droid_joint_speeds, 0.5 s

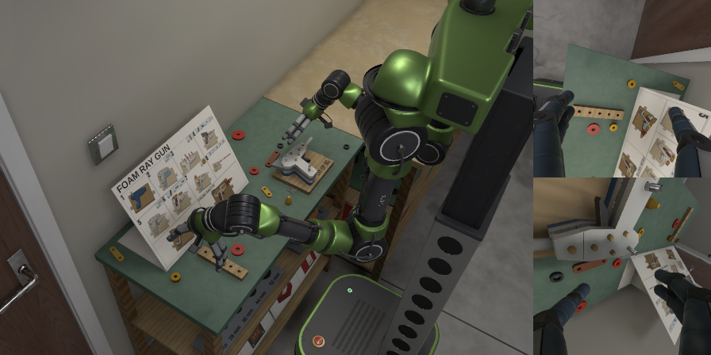R joints -2 -10 121 2 -83 -90, 479 -105 121, 31 69 -66, -34 72 60, 88, tips 0 -53 145, 12 52 147, -12 52 147. L joints 42 -7 130 25 -73 150, 422 459 178, 23 11 -97, 96 16 25, 126, tips 0 74 146, 12 -73 146, -12 -73 146. Torso joints 708. Base. Camera -116 1025 1281, 35 -59 -73, -84 -54 3

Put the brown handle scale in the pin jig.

[-0.02, -0.01, -0.09, 0.33, -0.11, 1.68, 0.30, 0.000, 0.000, 0.000, 0.000, 0.000, 0.000, 0.000, 0.000, 0.000, 0.00, 0.00, 0.00, 0.00, 0.00, 0.00, 0.00, 0.000, 0.000, 0.000, 0.000, 0.000, 0.000, 0.000, 0.000, 0.000, 0.000, 0.000, 0.000, 0.000]
